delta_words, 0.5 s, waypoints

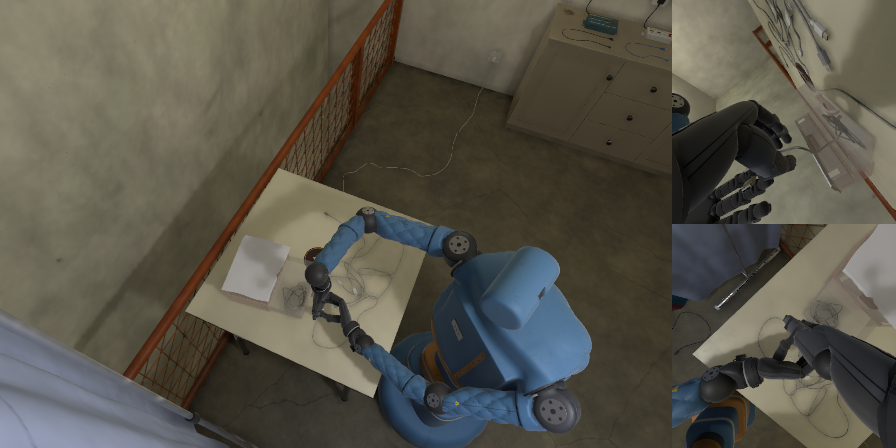R 46 1384 507, 73 65 -20, -63 76 17, 27, tips 58 103 74, 33 143 97, 6 151 103, -22 144 97. L -16 1496 562, -96 9 26, -27 0 -96, 19, tips 17 -30 123, 25 -65 124, 6 -66 124, -14 -67 121. Camera 2377, 2 85 52, 100 -3 0

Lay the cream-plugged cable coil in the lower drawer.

R right 0 open 1t500500500i500500500m500501498r501500500 L right 0 open 4t499504500i500499500m500500500r500500500
